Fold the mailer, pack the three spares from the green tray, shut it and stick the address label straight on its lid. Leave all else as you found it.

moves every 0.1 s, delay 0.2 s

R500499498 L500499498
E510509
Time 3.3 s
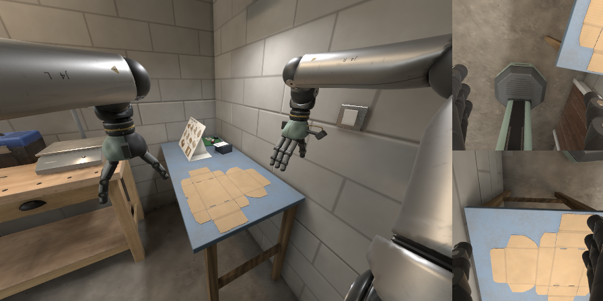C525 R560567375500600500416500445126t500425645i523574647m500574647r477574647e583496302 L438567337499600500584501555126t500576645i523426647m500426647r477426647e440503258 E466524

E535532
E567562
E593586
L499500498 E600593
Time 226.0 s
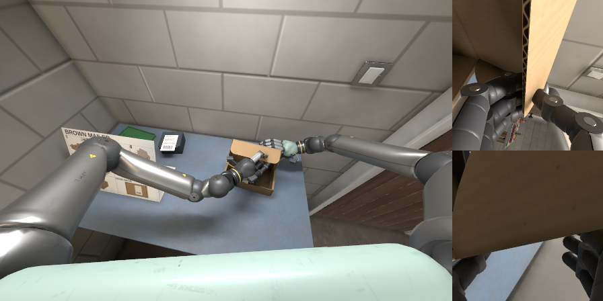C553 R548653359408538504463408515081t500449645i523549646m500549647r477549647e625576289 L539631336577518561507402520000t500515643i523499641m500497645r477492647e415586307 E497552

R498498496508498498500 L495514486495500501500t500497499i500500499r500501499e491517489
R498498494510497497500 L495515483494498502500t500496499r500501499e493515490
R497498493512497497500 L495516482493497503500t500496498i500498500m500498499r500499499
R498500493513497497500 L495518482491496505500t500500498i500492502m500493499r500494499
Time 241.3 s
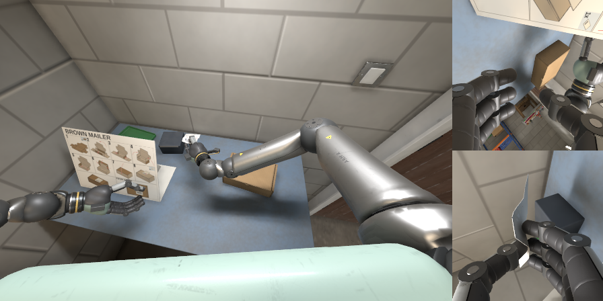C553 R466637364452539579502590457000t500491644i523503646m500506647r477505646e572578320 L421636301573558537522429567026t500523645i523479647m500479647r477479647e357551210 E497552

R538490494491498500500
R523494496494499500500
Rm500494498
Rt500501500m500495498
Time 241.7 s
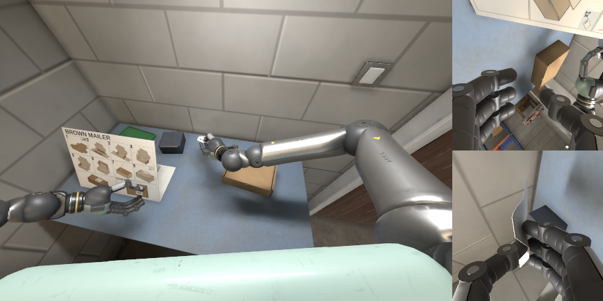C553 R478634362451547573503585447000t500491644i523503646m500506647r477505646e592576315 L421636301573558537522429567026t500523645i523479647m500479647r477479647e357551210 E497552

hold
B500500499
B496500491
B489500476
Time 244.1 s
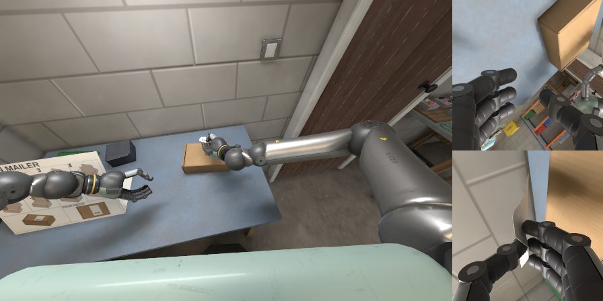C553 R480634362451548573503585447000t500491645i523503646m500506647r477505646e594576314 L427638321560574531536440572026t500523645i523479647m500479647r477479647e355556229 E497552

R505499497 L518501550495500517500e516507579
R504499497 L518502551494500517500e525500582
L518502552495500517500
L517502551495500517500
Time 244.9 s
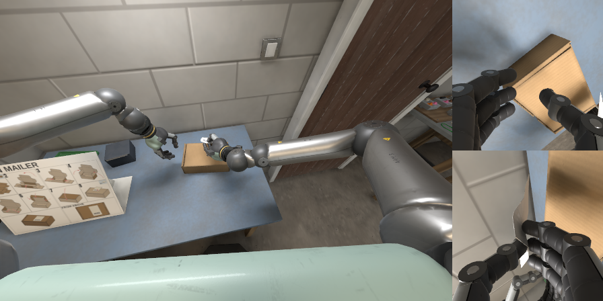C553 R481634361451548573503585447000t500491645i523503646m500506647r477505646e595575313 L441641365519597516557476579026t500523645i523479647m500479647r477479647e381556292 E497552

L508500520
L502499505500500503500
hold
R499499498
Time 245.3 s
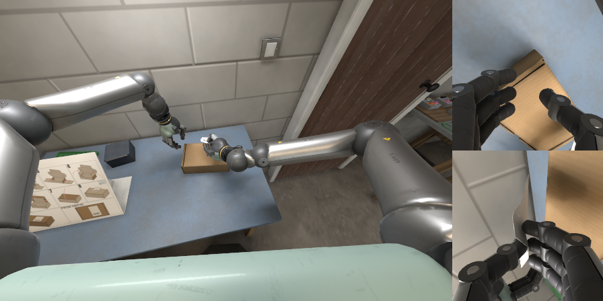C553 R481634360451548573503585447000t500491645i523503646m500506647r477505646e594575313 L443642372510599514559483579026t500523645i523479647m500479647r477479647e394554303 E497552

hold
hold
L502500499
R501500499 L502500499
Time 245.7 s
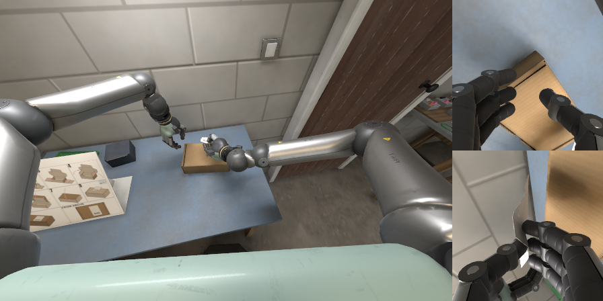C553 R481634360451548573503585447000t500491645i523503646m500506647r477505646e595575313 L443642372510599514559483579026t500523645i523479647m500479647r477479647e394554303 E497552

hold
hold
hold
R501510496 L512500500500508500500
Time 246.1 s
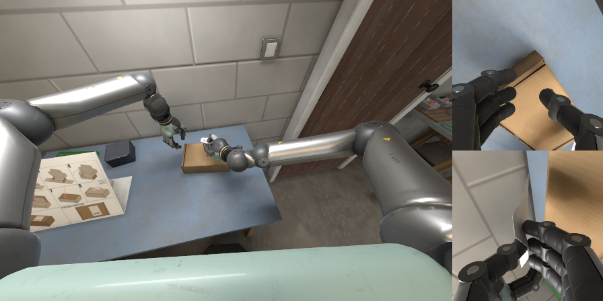C553 R481634360451548573503585447000t500491645i523503646m500506647r477505646e595575313 L443642372510599514559483579026t500523645i523479647m500479647r477479647e395554303 E497552

R501521492 L523501502500515500500
R501525491498500500500 L529502504499518500500
R502523492496500500500 L529502504499519501500
R502522492494500500500 L528502503500519501500
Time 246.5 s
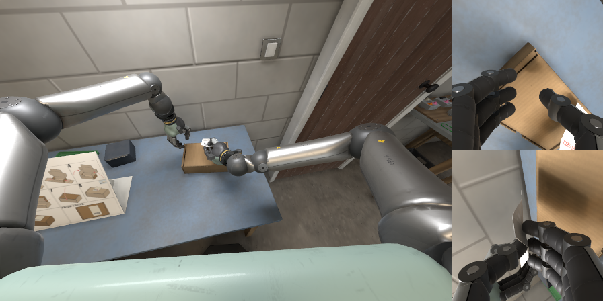C553 R481641358451549572503584446000t500491645i523503646m500506647r477505646e594578313 L451643374512599511572483568026t500523645i523479647m500479647r477479647e401554307 E497552

R501520492492500500500 L528502503500518501500
R500516493489500499500 L528502503500518500500
R500512494488500499500 L528502503500519500500
R501507496492500499500 L531503503500519501500
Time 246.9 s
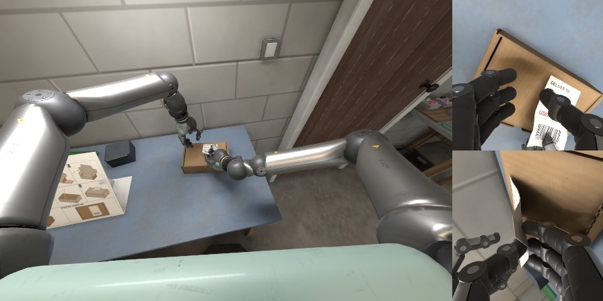C553 R481650355451557566503577436000t500491645i523503646m500506647r477505646e593582311 L463644375513599507588485545026t500523645i523479647m500479647r477479647e412554312 E497552

L535505502500517501500
L537509500500510500500
L533511498500504500500
L520507497
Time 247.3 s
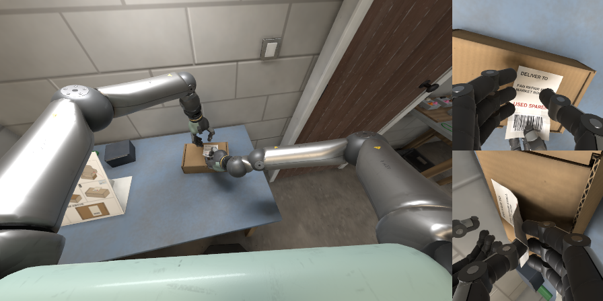C553 R481652354451562562504572431000t500491645i523503646m500506647r477505646e593583311 L478647376514599503596486524026t500523645i523479647m500479647r477479647e426554315 E497552

hold
L499500498
hold
hold
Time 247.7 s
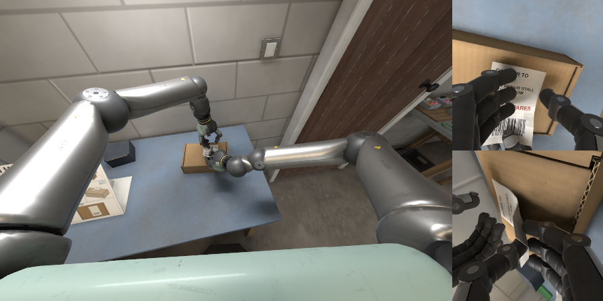C553 R481652354451562562504572431000t500491645i523503646m500506647r477505646e593583311 L483649376514599503596486522026t500523645i523479647m500479647r477479647e431556316 E497552

hold
R500499499 L499498499
L498498498
hold
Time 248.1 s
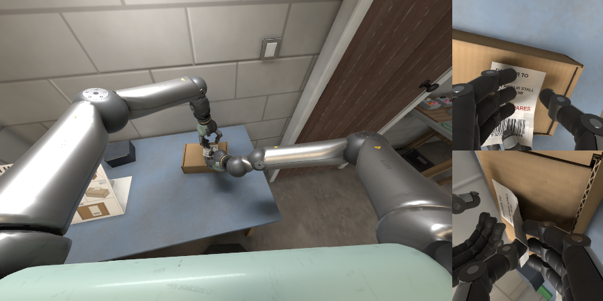C553 R481652354451562562504572431000t500491645i523503646m500506647r477505646e593583311 L483649376514599503596486522026t500523645i523479647m500479647r477479647e430556316 E497552

hold
R499499499
L500499499
R500500499498499500500
R500502500495498500500
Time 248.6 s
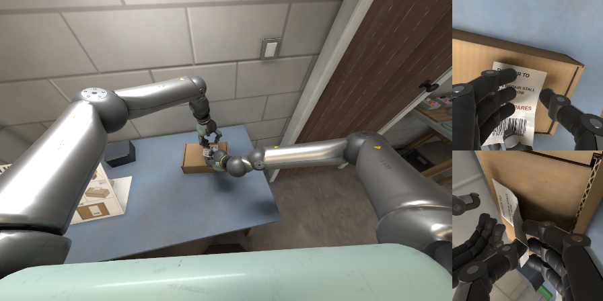C553 R481652354451562562504572431000t500491645i523503646m500506647r477505646e593583311 L483649376514599503596486522026t500523645i523479647m500479647r477479647e430556316 E497552

R500503501495498500500 L502503498
R500503500496499500500 L505510496
R500502499 L508514495
L508515496500499500500
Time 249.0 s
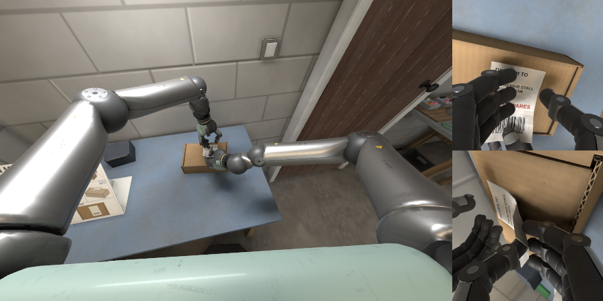C553 R481654355450566556505567426000t500491645i523503646m500506647r477505646e593582311 L484651376514599503596486522026t500523645i523479647m500479647r477479647e431557316 E497552

L506514496
R500499499 L503511497
L501509497
hold
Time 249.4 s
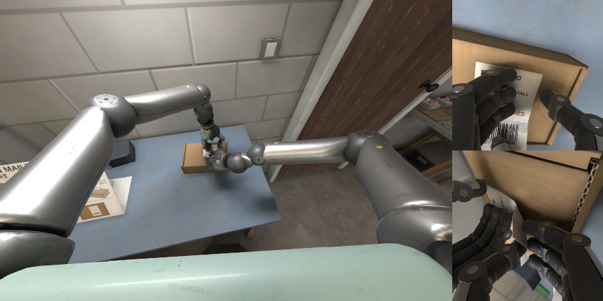C553 R481654355450566556505567426000t500491645i523503646m500506647r477505646e593582311 L486656375513599504596486523026t500523645i523480646m500480646r477479646e434560316 E497552

R499496499t500501500m500497499 L501508498
R499492500500500500500t500499500m500499500 Li500498502m500498501
R499491501i500501500m500500499r500501500 Li500497502r500498501
R499492501m500499499
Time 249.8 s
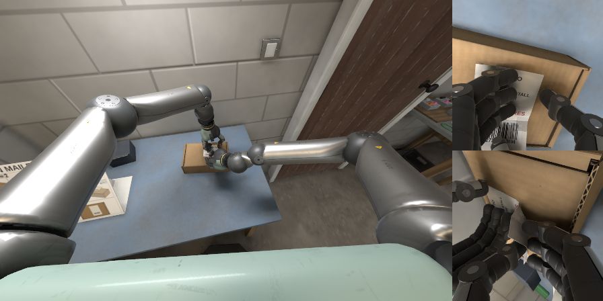C553 R481654356450566556506567426000t500491645i523503646m500507648r477505646e593582312 L486656375513599504596487524025t500523645i523480645m500480646r477480646e434560317 E497552

Rt500498500i500502500m500499498r500502500 Li500497503m500497502
R499495498t500498500i500502500m500498498r500502500
R499496494t500495500i500506500m500501497r500506500 Li500496503m500497502
R499497489t500493500i500510500m500504496r500508500 Li500496503r500498501
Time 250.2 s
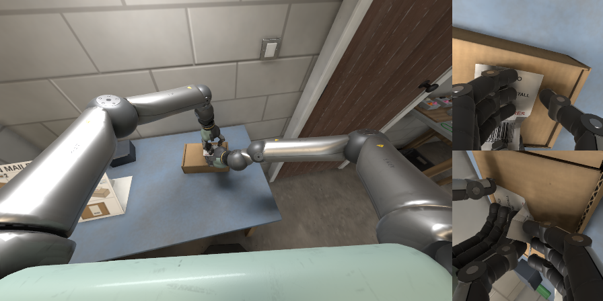C553 R482652356451566556506567426006t500489645i523505646m500513650r477507646e593581312 L486656375512599504596487524026t500523645i523480646m500480646r477479646e434560317 E497552

R499497485t500495500i500509501m500502495 Lm500497502
R500496482m500499495r500505501e503498499 Li500496503
R502492479m500498495 Lm500496502
R505487478m500496496 Li500494503r500497502
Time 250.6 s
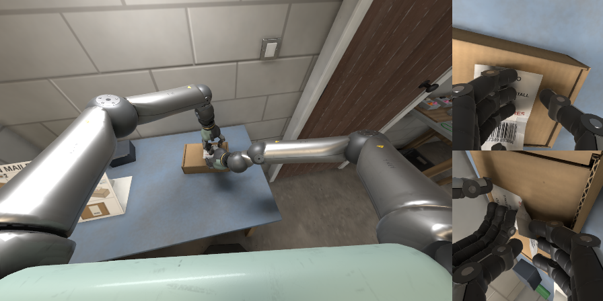C553 R482652353451566557505567426017t500484645i523513646m500519648r477514646e594581311 L487656375512599504596487524025t500523645i523481646m500480646r477479646e434560317 E497552

R505487479i500501500 Lm500494502
R502491487m500494496 Li500493503
Rm500493496 Li500499500m500493503r500493503
Rm500493497 Li500503498m500492503r500491504
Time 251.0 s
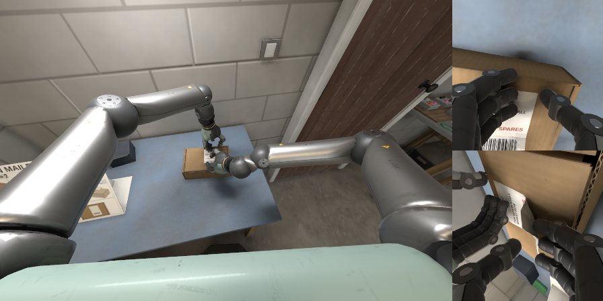C553 R484650347451566557505568426018t500483645i523515647m500520647r477515647e597581311 L487656375513599503596487524024t500523645i523476649m500482646r477483645e435560317 E497552

Rm500499502
Rm500501503 Lm500492503r500491503
Lm500491503r500490503
R499501501m500501501
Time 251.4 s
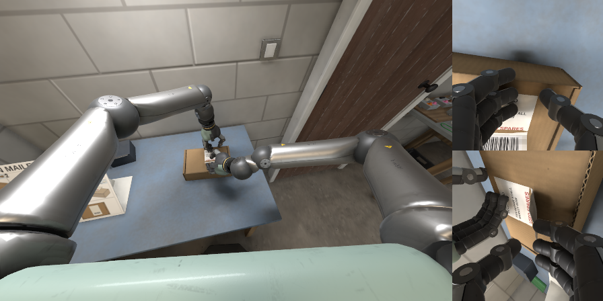C553 R484649346450566556505567426013t500483645i523515647m500514645r477515647e597580311 L487656375513599503596486523024t500523645i523479647m500481646r477482646e435560317 E497552

Lm500490504r500489503
Lr500489503
Lm500490504r500489503
Lm500490504r500488503
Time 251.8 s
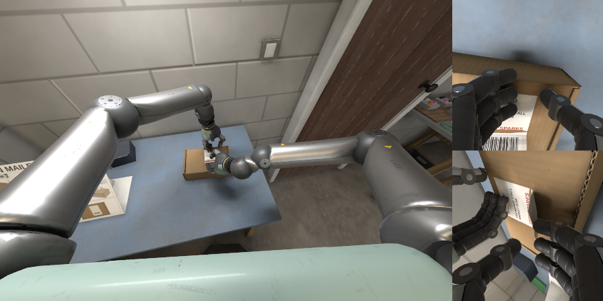C553 R484649347450566556505567426014t500483645i523515647m500515646r477515647e597580311 L487656375513599503596486523025t500523645i523479647m500480646r477481646e435560317 E497552

R499500499 Lm500489504
R500500495 Lr500488503
R502500490
R503500488 Lr500488503
R503499489 Lm500489504
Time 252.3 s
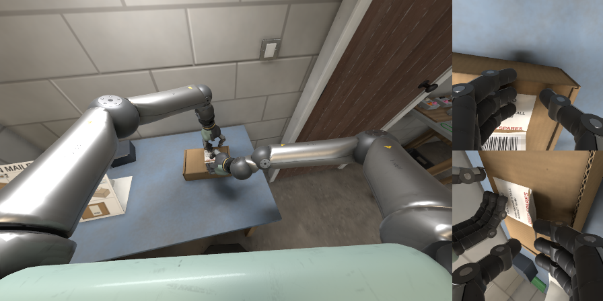C553 R484649345450566556505567426014t500483645i523515647m500515646r477515647e598581310 L487656375513599503596486523025t500523645i523479647m500480646r477480646e435560317 E497552

R501499493
R500500498 Lm500488504
Lr500488502
hold
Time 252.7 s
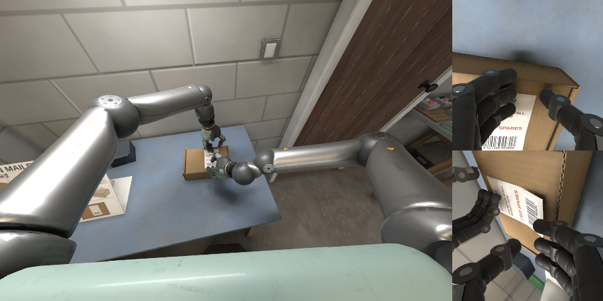C553 R485649341450566556505567426014t500483645i523515647m500515646r477515647e599581310 L487656376513599503596486523026t500523645i523479647m500479646r477479647e435560317 E497552

R501499500 L497508498
R511494499 L497503497m500488503
R522488499t500498500i500501500m500502500r500501500 L497498494
R530484501501500499500t500495500i500505500m500505500r500505500 L498496488500499500500r500492502
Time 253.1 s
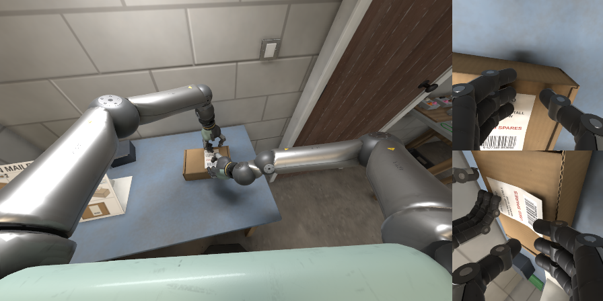C553 R489647341450566556505567426014t500483645i523515647m500515646r477515647e601580308 L487655375513599503596486523028t500523645i523479647m500478647r477474647e435560317 E497552

R532484504502501498500t500492500i500508500m500508500r500508500 L500497482500497500500r500497501
R533486509504502497500t500489500i500511500m500511500r500511500e524484486 L501500480500496500500m500496501r500502500
R532488514506503497500t500488500i500512500m500512500r500512500e522486486 L500503482500497499500m500499500r500508499
R532489518506503496500t500487500i500512500m500512500r500512500 L496507487m500502500r500509498
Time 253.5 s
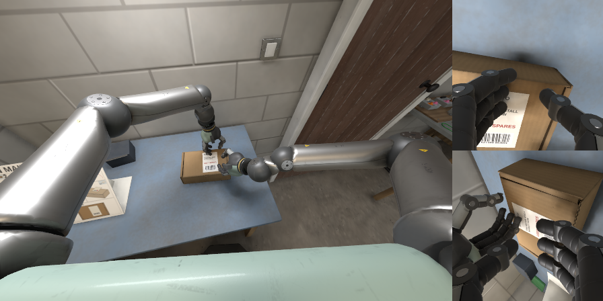C553 R501642343453566559506569428027t500477645i523522647m500522646r477522647e613574302 L487655369513599504595487527036t500523645i523479647m500470649r477469649e429559316 E497552

R531490517506503496500t500487500i500512500m500512500r500512500 L490509493500499500500m500503499r500508498
R529491517506503496500t500487500i500512500m500512500r500512500 L484509495m500501500
R526492514505503497500 L482507495m500498501
R514495508 L494505497
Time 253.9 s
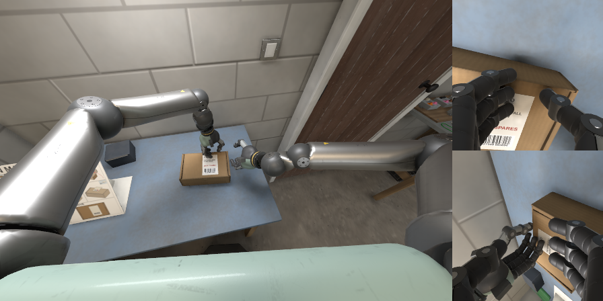C553 R516637352460562567507576435058t500462645i523537647m500537647r477537647e621570295 L483656366513599505595486528023t500523645i523479647m500483645r477482645e423560315 E497552

R503498502501500499500 L511504500m500491503r500496502
L523504501m500491503r500495502
L527506500m500495503
L527507497m500499502r500499500
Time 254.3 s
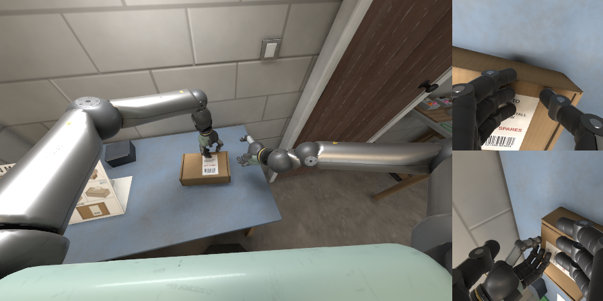C553 R519636354461561569508576436065t500458645i523540647m500541646r477540647e624569293 L487656367512599505595487529031t500523645i523479647m500474646r477479647e427560316 E497552

L524507493m500503502r500501500
L516508484m500506502
L508508475m500507502
L503507471m500505502
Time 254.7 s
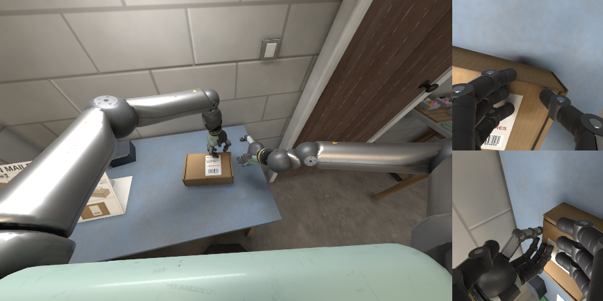C553 R519636354461561568508576436065t500458645i523541647m500541646r477540647e623569293 L495656364511599505595488529029t500523645i523479647m500477647r477479647e432561317 E497552

R499499499 L501507471m500501502r500499500
L493506477m500497502
L483505484m500494502r500495501
L476505491m500491503
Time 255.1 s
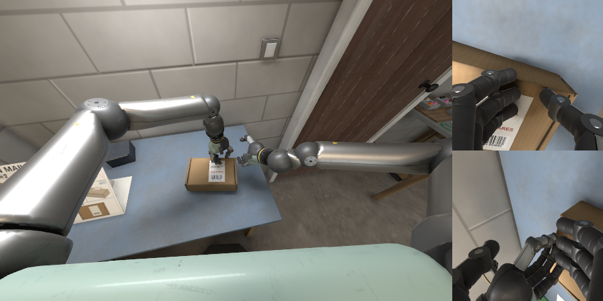C553 R519636354461561568508576436065t500458645i523541647m500541646r477540647e623569293 L495656354513599505595486528019t500523645i523480647m500487646r477483645e426562315 E497552

L472505494m500488503r500493502
L470504495m500487503r500492502e479498495
L471502495i500498500m500485503r500491503
L481492496i500499500m500484503r500491503
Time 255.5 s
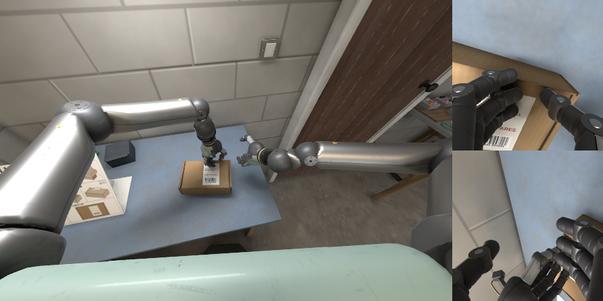C553 R519636354461561569508576436065t500458645i523541647m500541646r477540647e623569293 L486656353513599505595486529019t500523645i523479647m500486645r477483645e416561313 E497552

L489479498t500501500i500499500m500484503r500491503
L490465499t500505500i500496500m500490500r500494500
L483460497500498500500t500508500i500492500m500496499r500495499e485470494
L476466495500492499500t500511500i500489500m500497499r500494499e477471490
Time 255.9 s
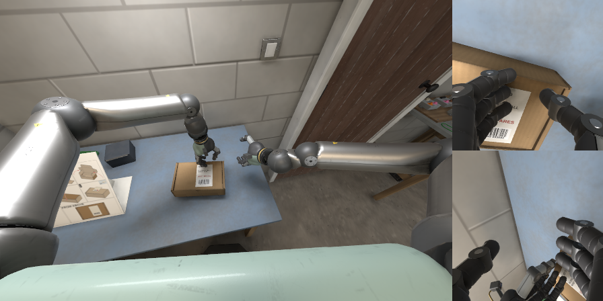C553 R519636353461561568508576436065t500458645i523541647m500541646r477540647e624569292 L480648352513599504595486529036t500524645i523478647m500470648r477473648e410556311 E497552

L471476495501486498500t500512500i500488500m500494499r500492499
L470486496501483498500t500512500i500488500m500491500r500490500
L472492497502482498500t500511500i500490500m500492500r500491500
L475495497502482498500t500507500m500494500
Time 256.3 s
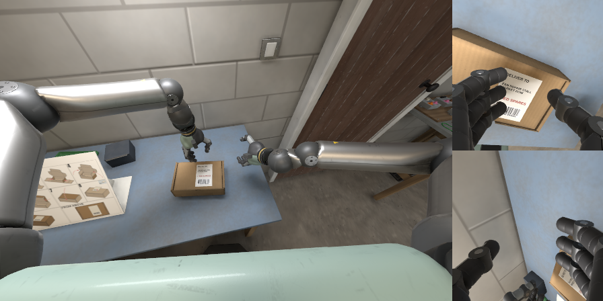C553 R519635353461561568508576436065t500458645i523541647m500541646r477540647e624568293 L469637351514599508588483545053t500535645i523465647m500465647r477465647e398547305 E497552

L475495496502481498500
L475494496501481498500
L475494496501481498500
L475494497502481498500
